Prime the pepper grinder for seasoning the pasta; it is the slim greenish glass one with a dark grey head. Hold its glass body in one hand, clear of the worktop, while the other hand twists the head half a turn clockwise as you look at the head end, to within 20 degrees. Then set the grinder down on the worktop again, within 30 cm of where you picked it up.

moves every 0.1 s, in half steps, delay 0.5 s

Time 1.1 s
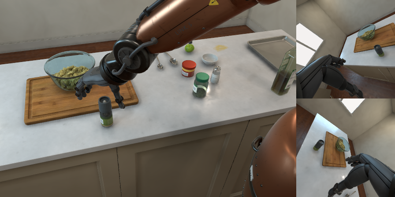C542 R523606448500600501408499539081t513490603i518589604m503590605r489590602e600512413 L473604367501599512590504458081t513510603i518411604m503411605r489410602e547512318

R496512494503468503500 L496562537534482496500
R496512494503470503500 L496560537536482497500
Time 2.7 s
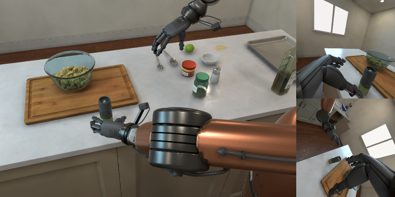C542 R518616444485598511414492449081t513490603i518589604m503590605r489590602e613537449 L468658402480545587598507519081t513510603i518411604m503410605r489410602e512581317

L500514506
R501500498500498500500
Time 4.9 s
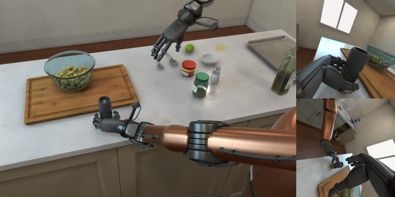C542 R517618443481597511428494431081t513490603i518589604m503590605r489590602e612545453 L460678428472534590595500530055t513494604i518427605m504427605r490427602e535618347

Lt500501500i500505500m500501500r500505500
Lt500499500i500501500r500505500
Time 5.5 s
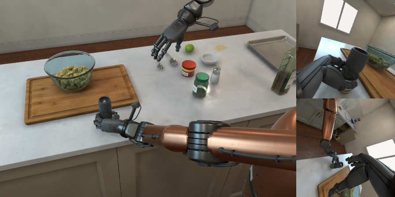C542 R517618443481597511428494431081t513490603i518589604m503590605r489590602e612545453 L460678427471534590595500530042t513489605i517435606m504434606r490436602e535617347

Lt501475494i500514497m500508498
Rt500505501i500495501m500495500r500495500 L500498500
R500500496 L500490500m500508499
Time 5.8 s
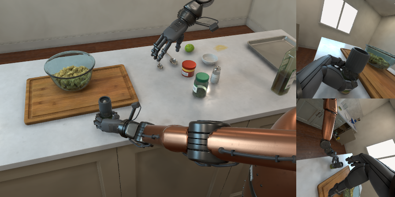C542 R517618443481597511428494431081t513490603i518589604m503590605r489590602e612545453 L460678427471534590595500530041t513489605i518435605m504435605r490437602e535617347

R498500493500498500500i500495501m500495500r500495500 L502478501
R496502488502494501500t500505501m500499500 L504456501501500503500
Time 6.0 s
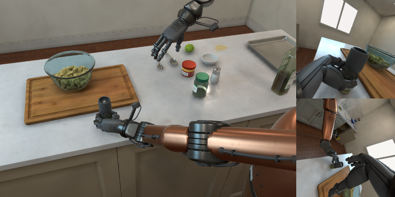C542 R517618443481597511428494431081t513490603i518589604m503590605r489590602e612545453 L460678427471534589595500530039t513487604i518436605m503435605r489437602e535617347

R494504483502492501500t500509501i500496501m500499500 L512438502502502505500
R491508479502492501500t500501500i500500499m500499500 L530430505503502508500
R490512481501490503500i500501500 L549432512505500510500
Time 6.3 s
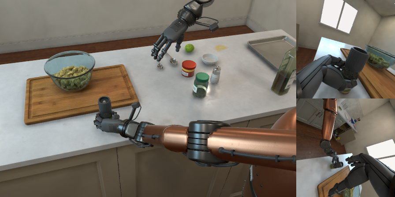C542 R517618443481597511428494431081t513491604i518588605m503589605r489589602e612545453 L460678427471534589595500530039t513487604i518436605m503435605r489437602e535617347

R491518486501490503500 L568450518506500513500
R491522490502490501500 L581468523506500513500
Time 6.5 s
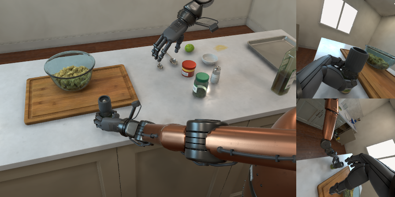C542 R517618442481597511428494431077t513494604i518584605m503585605r490585602e612546453 L460676428471534589595500531039t513487604i518436605m503435605r489437602e532615345

R490522492502490501500t500499500 L587486525506500513500
R492524493502490501500t500499500 L587496525506500513500
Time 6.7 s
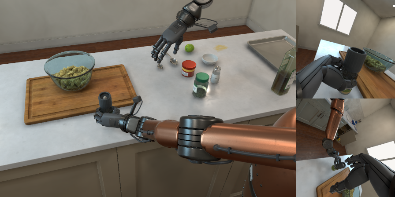C542 R516619440480597511430494428073t513498605i518582606m503584605r490584602e611546453 L462670428471533590595501530039t513487604i518436605m503435605r489437602e527609343

R493524495502492501500 L588502523506500511500
R494524498502492501500 L586504522506502511500
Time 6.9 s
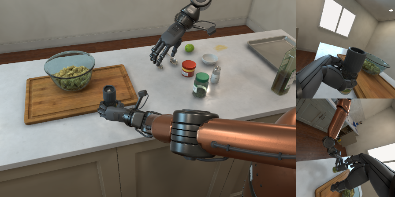C542 R514620438479597511433494426072t513498605i518582605m503584605r490584602e609548453 L467662429470531590595505530039t513487604i518436605m503435605r489437602e523602340

R496520500502492501500 L572506519505500510500
R496514500502492501500 L556504515503500508500
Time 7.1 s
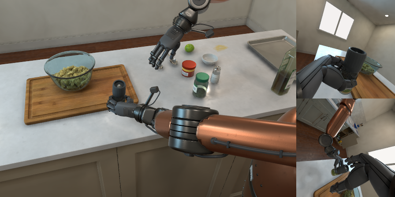C542 R513623437478597511436494423074t513497605i518584606m503584605r490584602e607550453 L476659431468527591595509530039t513487604i518436605m503435605r489437602e523600341

R498510499 L539502511502500505500
R498506499 L523500507501500503500
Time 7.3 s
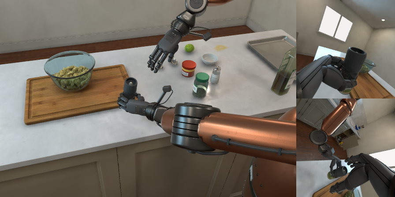C542 R512625436478597511439495421075t513496605i518583606m503584605r490584602e606553453 L485658434467524591594513531039t513487604i518436605m503435605r489437602e525602344

L512498502
R500500500500498500500
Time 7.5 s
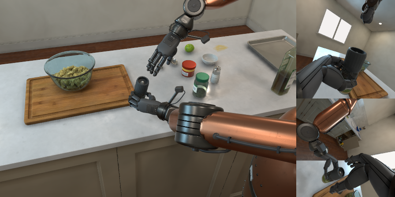C542 R511628436477597510442495419075t513496605i518583606m503584605r490584602e604555454 L494659436467520592594516531039t513487604i518436605m503435605r489437602e528604347

hold
hold
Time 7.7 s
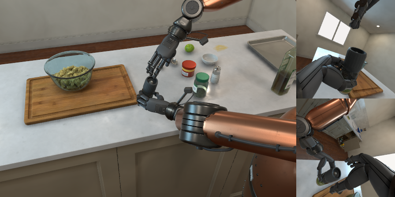C542 R511630436477597510444495417075t513496605i518583606m503584605r490584602e604557454 L501659438466518592593518531039t513487604i518436605m503435605r489437602e530606350

hold
hold
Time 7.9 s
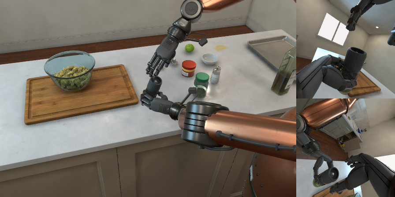C542 R511631436477597510445496417075t513496605i518583606m503584605r490584602e603558454 L503659439465517592593519531039t513487604i518436605m503435605r489437602e532607351

R503498499
hold
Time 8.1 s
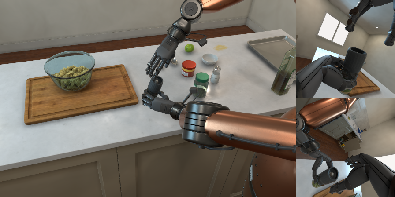C542 R511631436476597510445496417075t513496605i518583606m503584605r490584602e603558454 L504659439465517592593519531039t513487604i518436605m503435605r489437602e532607351

R501498498
R501498498
hold
Li499514498m501509498
R501502498
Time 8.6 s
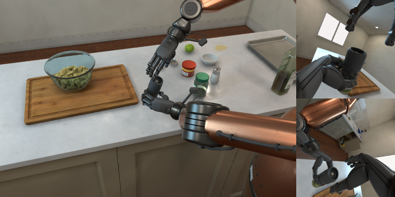C542 R511631437476597510445496416075t513496605i518583606m503584605r490584602e603558454 L504659439466517592593519531039t513487604i518436605m503435605r489437602e532607351

R501508498502502501500
R499520497506502500500t500505500i500496500m500495500r500495500
R498532499508500501500
R496540500508500501500m500495500r500495500
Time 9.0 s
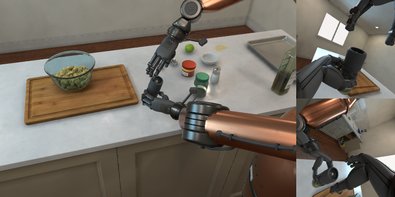C542 R511631436476597510445496416075t513496605i518583606m503584605r490584602e603558454 L504659439466517592593519531039t513487604i518436605m503435605r489437602e532607351

R495542502509502499500t500504500i500497499m500495500r500495500
R492536503509502499500t500504500m500495500r500495500
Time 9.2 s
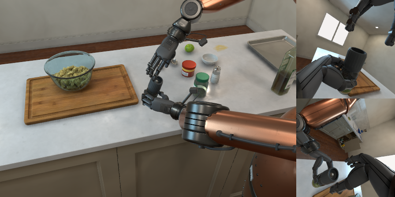C542 R511631436476597510445496417075t513496605i518583606m503584605r490584602e603558454 L504659439466517592593519531039t513487604i518436605m504435605r489437602e532607351

R493530502t500504500i500497500m500495500r500495500
R497522503t500504500i500494500m500495500r500495500
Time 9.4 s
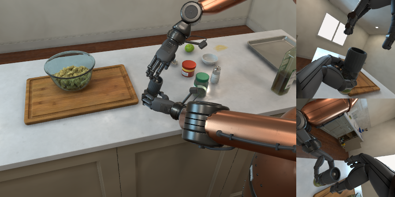C542 R510634436476596513445498417070t513498605i518581606m503581605r490581602e603558454 L504659439466517592593519531039t513487604i518436605m504435605r489437602e532607351

R497514503t500504500m500495500r500495500
R499508502t500504500i500495500m500495500r500495500
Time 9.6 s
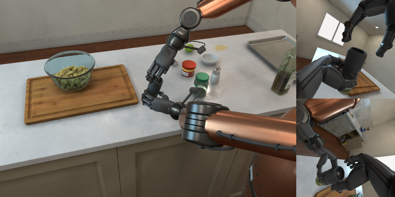C542 R510639437476596516444500417066t513501605i518579606m503578605r490578602e601560453 L504659439466517592593519531039t513487604i518436605m504435605r489437602e532607351

Rt500504500i500495500m500495500r500495500
Rt500504500i500495500m500495500r500495500
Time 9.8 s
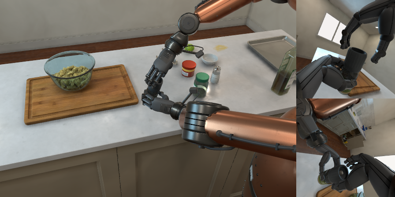C542 R509643437477595519444503417060t513503605i518577605m503575605r490575602e599561453 L504659439466517592593519531039t513487604i518436605m504435605r489437602e532607351

Rt500504500i500495500m500495500r500495500
Rt500504500i500495500m500501500r500495500
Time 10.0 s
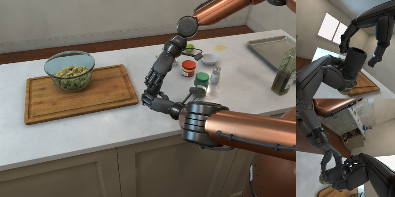C542 R509645437477595519444503417055t513505605i518573605m504572605r490572602e598563453 L504659439466517592593519531039t513487604i518436605m504435605r489437602e532607351

Rt500499500i500495500m500501500r500495500
Rt500503500i500499500m500498500
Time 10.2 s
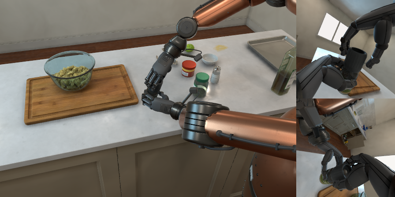C542 R508646438477595519444503417050t513508605i518571605m504569605r490569602e598564453 L504659439466517592593519531039t513487604i518436605m504435605r489437602e532607351

Rt500511499i500495499m500495499
Rt501519497i500491499m500493499
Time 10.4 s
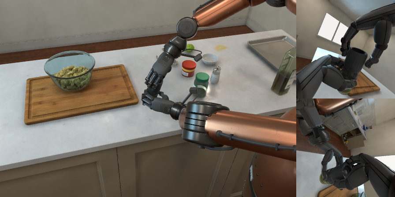C542 R508646438477595519444503417045t513510605i517567605m503567605r490566602e598564453 L504659439466517592593519531039t513487604i518436605m504435605r489437602e532607351

Rt501520496i500489498m500493498
Rt501521496i500487498m500491498r500498500
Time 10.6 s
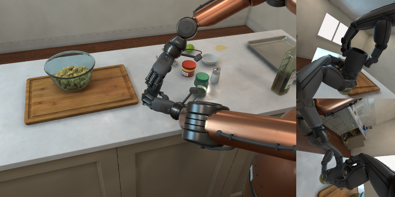C542 R508646438477595519444503417043t513510605i518566605m503567606r490563602e598564453 L504659439466517592593519531039t513487604i518436605m504436605r489437602e532607351

Rt501514498i499490499m500493499r500497499
hold
R500498500497508503500
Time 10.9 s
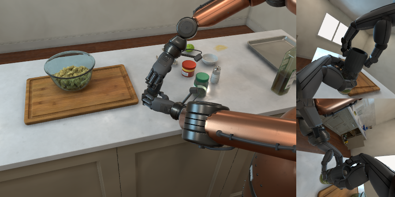C542 R508646438477595519444503417041t513512605i518565605m503566605r490561602e598564453 L504659439465517592593519531039t513487604i518436605m504436605r489437602e532607351

R500498500493524506500
R500500500488548508500t501517497i500490498
R500500496482572513500t501519496i500489498m501493498
R500500496478586517500t501517497i500490498 L501498498502500501500
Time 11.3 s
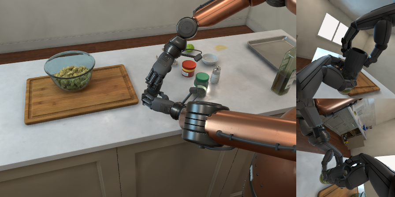C542 R508646438477595519444503417040t513513605i518564605m503566605r490560602e598564453 L504659439466517592593519531039t513487604i518436605m504436605r489437602e532607351

R501498498478592519500t501515498i499492499m500494499r500499500e449434442
R501498503478594517500t502517497i499491498
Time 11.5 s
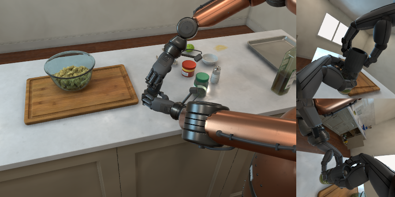C542 R508646438476595519442501419040t513512605i518564606m503566606r489560602e598564453 L504659439466517592593519531039t513487604i518436606m504435605r489437602e532607351

R502498505478594517500t503520496i499490498m500493498r500498500
R503500503478594517500t503521496i499489498m500492498
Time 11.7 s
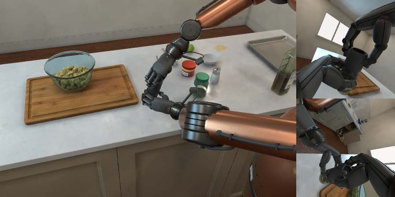C542 R508646438477595519429496430040t513512605i518564606m503566606r489560602e598560452 L504659439466518592593519531039t512487604i518436606m504435605r489437602e532607351

R504500501478594517500i499488498
R503500499478592517500r500497499
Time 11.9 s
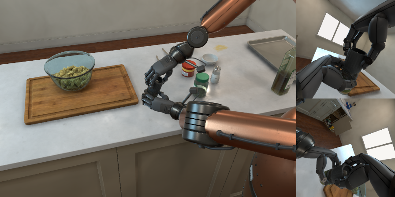C542 R508646437477596518411486456040t512512604i518564605m504565605r489560602e595552448 L504659439466517592593519531039t512487604i518436606m504435605r489437602e532607351

R501500498479592516500e460524470 Lt505474494i498511497r501503500
R501500498477594515500
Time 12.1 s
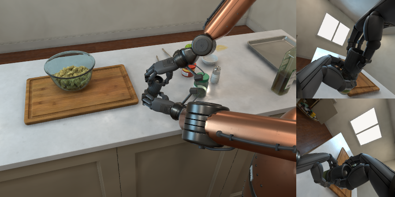C542 R508646437476595518403478491040t512512604i518564606m503566606r489560602e589547441 L504659439466517593593519531039t512487604i518437606m504436605r489437602e532607351

R503500499476592517500
R503500499478592517500
